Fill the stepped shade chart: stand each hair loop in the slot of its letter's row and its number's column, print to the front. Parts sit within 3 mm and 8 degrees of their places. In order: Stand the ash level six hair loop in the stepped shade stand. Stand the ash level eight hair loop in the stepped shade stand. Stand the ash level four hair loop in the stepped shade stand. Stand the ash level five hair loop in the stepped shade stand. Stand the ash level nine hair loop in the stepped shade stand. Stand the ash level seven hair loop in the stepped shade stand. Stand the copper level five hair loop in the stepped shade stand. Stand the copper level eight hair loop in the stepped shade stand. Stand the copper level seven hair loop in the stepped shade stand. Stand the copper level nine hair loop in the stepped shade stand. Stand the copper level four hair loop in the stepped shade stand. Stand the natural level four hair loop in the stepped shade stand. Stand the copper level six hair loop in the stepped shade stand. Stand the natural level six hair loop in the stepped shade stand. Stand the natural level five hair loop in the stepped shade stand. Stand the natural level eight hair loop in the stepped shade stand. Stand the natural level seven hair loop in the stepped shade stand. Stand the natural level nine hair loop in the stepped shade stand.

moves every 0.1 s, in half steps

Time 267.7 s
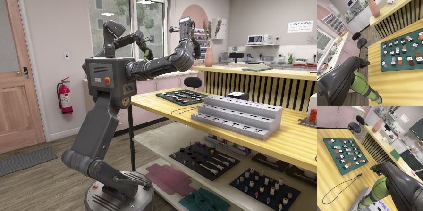C516 R552517565500600500554500584096t515488623i521606624m504606625r487607622l472604602e530515485 L483528650501600500447500415096t515512623i521394624m504394625r487393622l472396602e404497666

R498498500 L498498500
Lm500502500
Li498500500m500519499r500511501l500502501
Li496500500m500544485r500542494l502524507
L496498499i495500500m502556462r502564467l506554496
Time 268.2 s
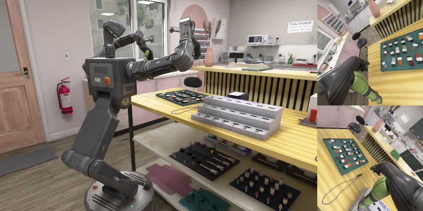C516 R552518565500600500554500584096t515488623i521606624m504606625r487607622l472604602e530515485 L483528650500600500447500415087t515512623i518395624m504426618r487421620l473410608e404497666

Lm502542456r503552448l507562468
Li498500500m502519468r502523454l504539454
Lr501504475l502512462
Lm500501493
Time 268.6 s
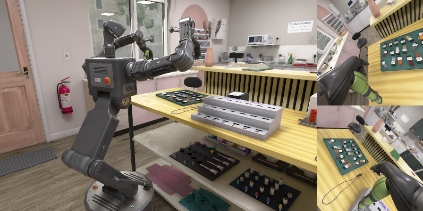C516 R552518565500600500554500584096t515488623i521606624m504606625r487607622l472604602e530515485 L483528650500600500447500415072t515512623i516395624m506457579r490460568l478461563e404497666

Lm500500495r500501497
Lr500500498l500500498 B500499497
B500497487
B499494474
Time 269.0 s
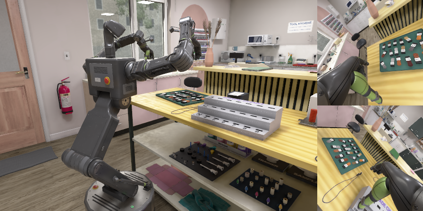C516 R553517561500600500556500583096t515488623i521606624m504606625r487607622l472604602e529515483 L486528648501600500444500417072t515512623i516395624m506456574r490460566l478461560e406497666

B499491462
B499489452
B498487443
R496496499 B497485435
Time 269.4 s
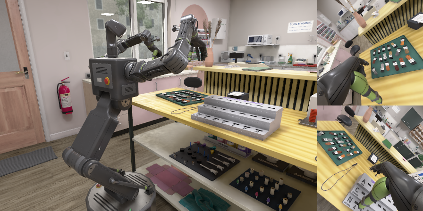C516 R556518541500600500566500575096t515488623i521606624m504606625r487607622l472604602e520515466 L501528636500600500434500425072t515512623i516395624m506456574r490460566l478461560e425497665

R494496500 B497483429
B498483426
B498483425
B497483426
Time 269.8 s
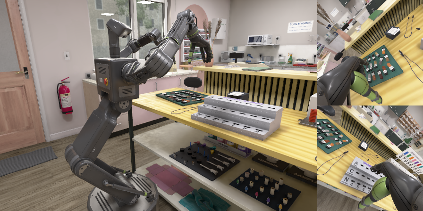C516 R553518507500600500581500558096t515488623i521606624m504606625r487607622l472604602e502515442 L521528612500600500419500442072t515512623i516395624m506456574r490460566l478461560e453497657

B497483430
B498485435
L496498501 B498487442
B498489451
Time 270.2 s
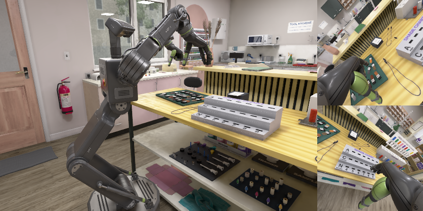C516 R543518475500600500592500539096t515488623i521606624m504606625r487607622l472604602e481515424 L535528584500600500408500461072t515512623i516395624m506456574r490460566l478461560e477497644

B499491462
B500494474
B500496486
B500498493
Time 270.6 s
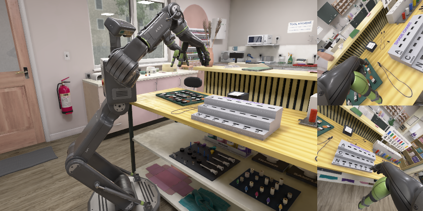C516 R539518465500600500595500532096t515488623i521606624m504606625r487607622l472604602e472515417 L538528575500600500406500467072t515512623i516395624m506456574r490460566l478461560e486497637

B502498489
B504497477
B506495464
B507493453
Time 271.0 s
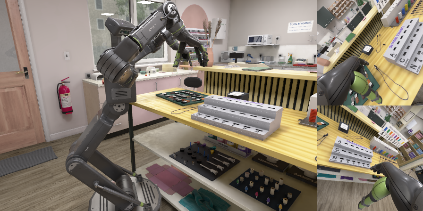C516 R534517456500600500597500524096t515488623i521606624m504606625r487607622l472604602e465515414 L543528566500600499403500475072t515512623i516395624m506456574r490460566l478461560e494497633

B509491444
B510489437
B511488431
B512488426
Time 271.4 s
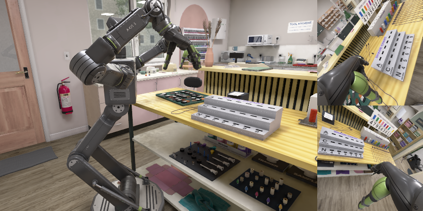C516 R521518435500600500600500504096t515488623i521606624m504606625r487607622l472604602e446515408 L551528540500600500400500495072t515512623i516395624m506456574r490460566l478461560e516497617

B512488424
B511488425
B511488428
B511489433
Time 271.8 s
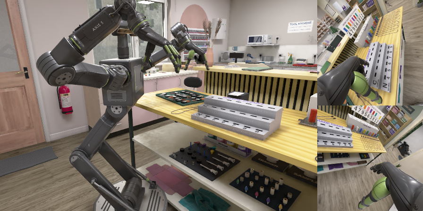C516 R503518417500600500599500484096t515488623i521606624m504606625r487607622l472604602e421515406 L554528514500600500401500515072t515512623i516395624m506456574r490460566l478461560e537497593

B510490439
B508492447
B507493457
B505495469
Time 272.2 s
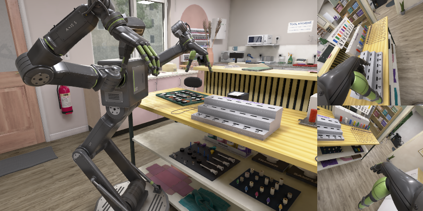C516 R485518404500600500594500467096t515488623i521606624m504606625r487607622l472604602e404515408 L552528491500600500405500532072t515512623i516395624m506456574r490460566l478461560e549497574

B503497480
hold
hold
hold
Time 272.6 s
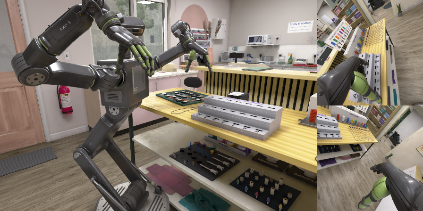C516 R483518403500600500594500465096t515488623i521606624m504606625r487607622l472604602e400515409 L552528488500600500406500535072t515512623i516395624m506456574r490460566l478461560e551497569

hold
hold
L504494517498498500500t500495501i499505501
L510492541498494500500t500488501i499511501e496488540
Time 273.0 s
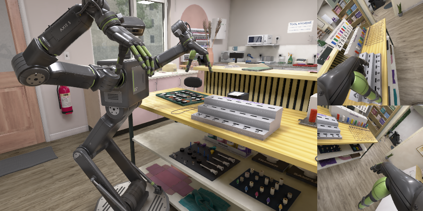C516 R483518403500600500594500465096t515488623i521606624m504606625r487607622l472604602e400515409 L552527490500600499406500533068t515510624i515398625m506456574r490460566l478461560e551497571

L515502564495486503500t500488501i500513501e494486566
L519514582491478506500t500487500i500513500e501506576
L522526592490474509500t500488500i500513500e505524583
L523534595490470509500t500487500i500513500
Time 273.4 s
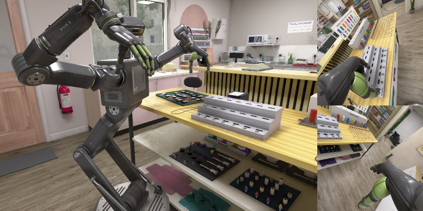C516 R483517403500600500594500465096t515488623i521606624m504606625r487607622l472604602e400515408 L556531508496600492402497517043t515493624i515415625m506456574r490460566l478461560e551498588

L523538597489468507500t500492500i500507500
L523540597491466506500t500491500i501508500m500500499r500500499l501500499
L521538598493466506500t500498500i500504500m501500500r500499500l501500500
L519538598493466506500t500497500
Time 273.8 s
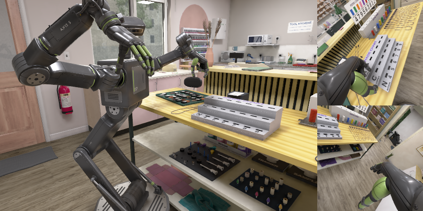C516 R483517403500600500594500465096t515488623i521606624m504606625r487607622l472604602e400515408 L561540529494598483401493492030t515485624i515424625m506456574r490460566l479461560e549507607

L519538598495466503500i500503500r500500501e466534585
L520536600495466503500t500487498i501514498m500500498r500500498l500500498
L517534599494466501500t500498500i500499500m499500500r500501500l500500499
L517536599496464501500
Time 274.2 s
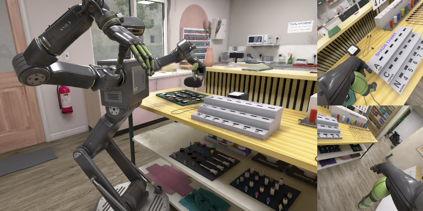C516 R483517403500600500594500465096t515488623i521606624m504606625r487607622l472604602e400515408 L565548548497597478405490470019t515478624i516432624m507456573r490460565l479461559e540516626

L515536597498464500500i499492501r500500501l500500501
L515536597498464499500
L515536597497466497500
L515534597499466494500
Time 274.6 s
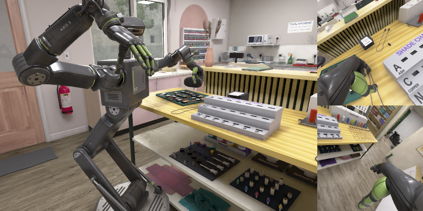C516 R483517403500600500594500465096t515488623i521606624m504606625r487607622l472604602e400515408 L568557572506597475419490443027t515482624i515424625m506456574r490460566l479461560e527525640

L512534596499464494500
L512534596498464492500
L512536596499466490500
L510536596499466490500
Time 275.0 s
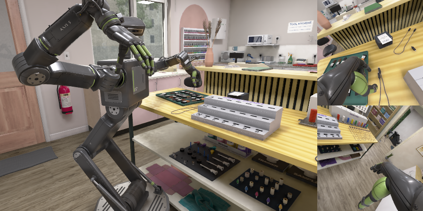C516 R482517403500600500594500465096t515488623i521606624m504606625r487607622l472604602e400515408 L571565594519596477436494423027t515482624i515424625m506456574r490460566l479461560e510533649

L508536595497466488500
L508538595498468486500
L508540595498468486500e427516515
L506540594498468484500e430520510
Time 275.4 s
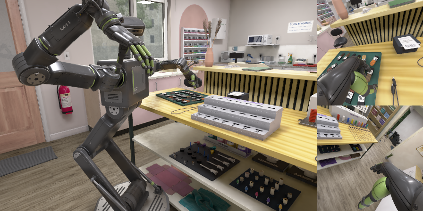C516 R482517403500600500594500465096t515488623i521606624m504606625r487607622l472604602e400515408 L573573616533593482457498410027t515482624i515424625m506456574r490460566l479461560e493537654

L499544591497468482500
L491548587497470480500
L485552578497472482500
L484552564496476483500
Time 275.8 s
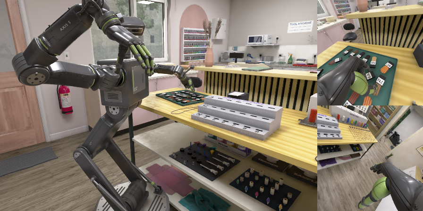C516 R482517404500600500594500465096t515488623i521606624m504606625r487607622l472604602e400515408 L571584634549586489477500403027t515482624i515424625m506456574r490460566l479461560e478539655

L486546543497484488500
L492538525499492494500
L498520509500496498500
L500506502
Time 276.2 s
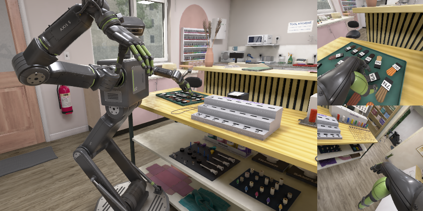C516 R482517404500600500594500465096t515488623i521606624m504606625r487607622l472604602e400515408 L569591640554584490483500401027t515482624i515424625m506456574r490460566l479461560e473539654

hold
hold
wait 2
L504498499
L506498499
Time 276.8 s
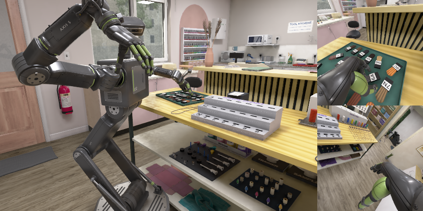C516 R482517404500600500594500465096t515488623i521606624m504606625r487607622l472604602e400515408 L569591640554584491483500401027t515482624i515424625m506456574r490460566l479461560e473539654

hold
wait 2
L502500500
L502504501
L503508505
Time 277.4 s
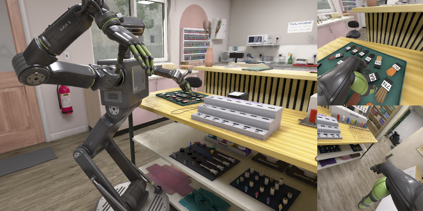C516 R482517404500600500594500465096t515488623i521606624m504606625r487607622l472604602e400515408 L570591640554584491483500401027t515482624i515424625m506456574r490460566l479461560e473539655

L503510505
L505510505
L505508505
L505508505
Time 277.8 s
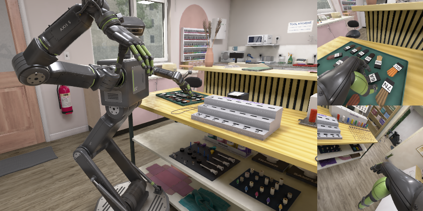C516 R482517404500600500594500465096t515488623i521606624m504606625r487607622l472604602e400515408 L570593641554584491483500401027t515482624i515424625m506456574r490460566l479461560e474539655

L503508505
L503508505
L503508505
L503508503
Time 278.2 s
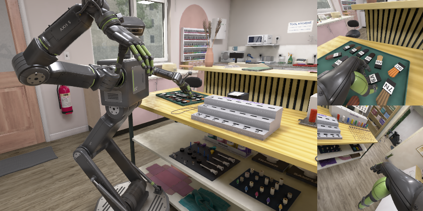C516 R482517404500600500594500465096t515488623i521606624m504606625r487607622l472604602e400515408 L571595643554584491483500401027t515482624i515424625m506456574r490460566l479461560e474539655

L502510501
L502510501
L502510500
L502510500e502506500
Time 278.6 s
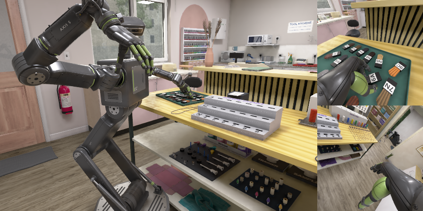C516 R482517404500600500594500465096t515488623i521606624m504606625r487607622l472604602e400515408 L571598643554584491483500401027t515482624i515424625m506456574r490460566l479461560e474539655

L502510500e502506500
L502508500e502504500
L501506498
L501506498
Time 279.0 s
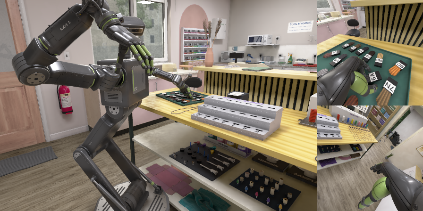C516 R482517404500600500594500465096t515488623i521606624m504606625r487607622l472604602e400515408 L571600643554584491483500401027t515482624i515424625m506456574r490460566l479461560e475540655

L502508500
L502508500
L502506500
L502500500
hold
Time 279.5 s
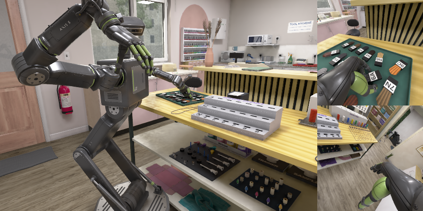C516 R482517403500600500594500465096t515488623i521606624m504606625r487607622l472604602e400515408 L571601643554584491483500401027t515482624i515424625m506456574r490460566l479461560e475540655

hold
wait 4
Lt500494500i500506500
Lt500498500i500502500
Lt500493499i500506499m500500499r500500499l500500499
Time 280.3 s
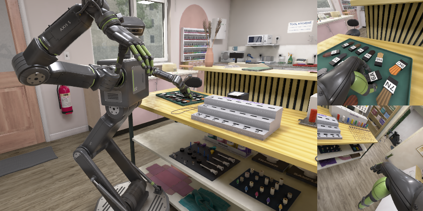C516 R482517404500600500594500465096t515488623i521606624m504606625r487607622l472604602e400515408 L571601643554584491483500401023t515479624i515427625m506456574r490460566l479461560e475540655

L502500500t500490498i501510498m500500497r500500497l500500497
Lt500492499i501508499l501500497
Lt500496500i500504500m500500497r500500497
L502498501m500500497r500500497l501499498
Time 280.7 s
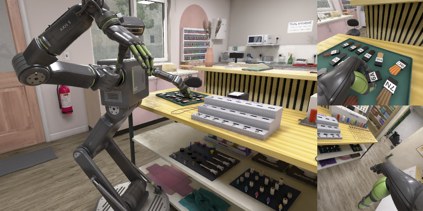C516 R482517404500600500594500465096t515488623i521606624m504606625r487607622l472604602e400515408 L571601643554584491483500401015t515474624i516431625m506457571r490460563l479461557e475540655

Lt500495499i500505499m500500497l500500498
Lt500494499i500506499m500500497r500500497l500500498
Lt501493499i501507499m500500497r500500497l500500498
Lm500500497l500499498
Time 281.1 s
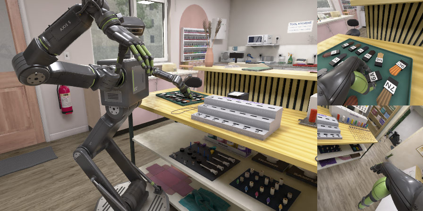C516 R482517404500600500594500465096t515488623i521606624m504606625r487607622l472604602e400515408 L571601643554584491483500401015t515474624i515432625m506456566r490460559l479460554e475540655

L501496498t501493499i501507499m500500497r500499498l500499498
L503480495502504501500t501492498i501508498m500499498
L506462490507508502500m500499498r500499499l500499498
L510452477516516504500t500491498i501509498r499499499
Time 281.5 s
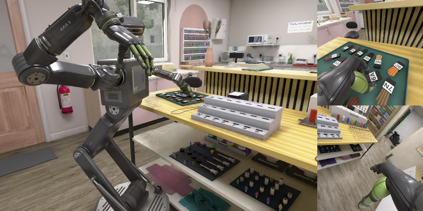C516 R482517404500600500594500465096t515488623i521606624m504606625r487607622l472604602e400515408 L571597642553585491480502402015t516473624i516432625m506456564r490459558l478459552e475539655

L517450463524522506500l500499499
L522454451527524508500r500499499
L525460444527524508500i501509498r500499499
L524464442527524508500t501490498i501510498
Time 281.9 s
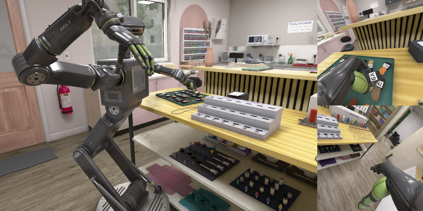C516 R482517403500600500594500465096t515488623i521606624m504606625r487607622l472604602e400515408 L576586631546589500461520410015t515473624i515432625m506455563r490458556l478458551e483537655

L526466440527526508500r500499499
L525468436527526508500
L524468434527526508500
L524468434527524508500i501511498
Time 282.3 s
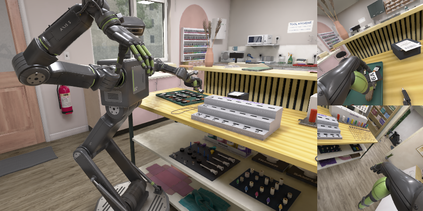C516 R482517403500600500594500465096t515488623i521606624m504606625r487607622l472604602e400515408 L581579618542590510443535426015t515473624i515432625m506455563r490457556l478458551e497535653

L526470431527524508500i501511497
L526470431525526508500
L525470429524526506500t501489497
L523470428526524506500t501488497
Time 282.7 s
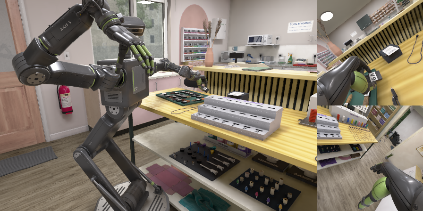C516 R482517403500600500594500465096t515488623i521606624m504606625r487607622l472604602e400515408 L586572602540590520428544446015t515473624i515432625m506455563r490457556l478458551e513534648

L525470428527524508500
L525474428527526508500
Re500500500 L524474426526526506500e567482454
L522474424526524506500
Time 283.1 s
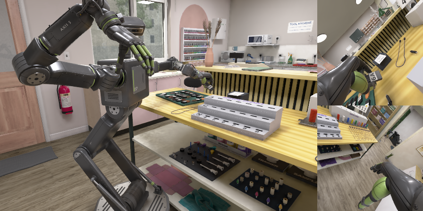C516 R483517403500600500594500465096t515488623i521606624m504606625r487607622l472604602e400515408 L592566586539587531418548470015t515473624i515432625m506455563r490457556l478458551e528531639

L522476424527524508500
L522480424525526508500
L522480424524526506500
L520482425526524506500e547474440
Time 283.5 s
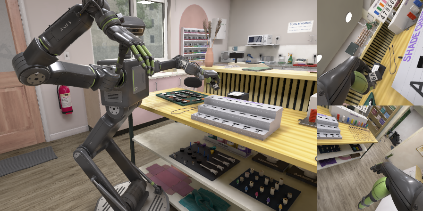C516 R483517403500600500594500465096t515488623i521606624m504606625r487607622l472604602e400515408 L597562569541582540412547496015t515473624i515432625m506455563r490457556l478458551e541528627

L518482425527524508500
L518484425525526508500
L518486427524526506500
L517486430526526506500
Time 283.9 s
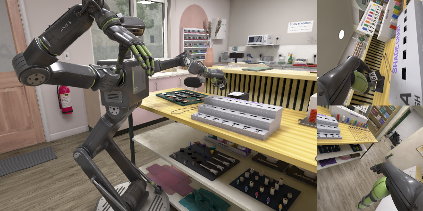C516 R483517403500600500594500465096t515488623i521606624m504606625r487607622l472604602e400515408 L601558553545575548411540522015t515473624i515432625m506455563r490457556l478458551e550523613

L517488430527526508500
L517488431525524508500
L517490431524524506500e517476444
L518492433524526506500
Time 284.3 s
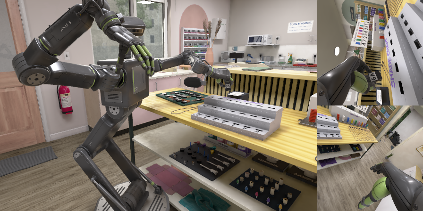C516 R483517403500600500594500465096t515488623i521606624m504606625r487607622l472604602e400515408 L606556537550568554415528545015t515473624i515432625m506455563r490457556l478458551e555518600

L516492436524526506500
L517496438526526506500
L520502441526526506500
L521512447525524508500
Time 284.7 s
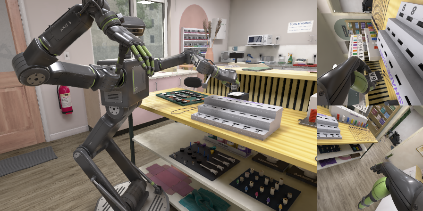C516 R483518403500600500594500465096t515488623i521606624m504606625r487607622l472604602e400515408 L610556523557559556425512565015t515473624i515432625m506455563r490457556l478458551e557516589

L523522455522524507500
L521530470517518504500e504504474
L517534487511510501500
L510520498504506501500
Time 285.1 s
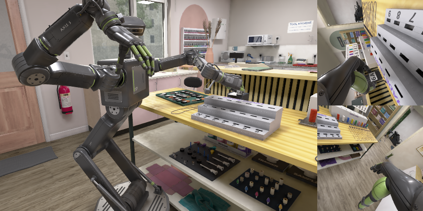C516 R483518403500600500594500465096t515488623i521606624m504606625r487607622l472604602e400515408 L615562517562554557432501573015t515473624i515432625m506455563r490457556l478458551e558517582

L501506504
hold
hold
hold
Lt500489497
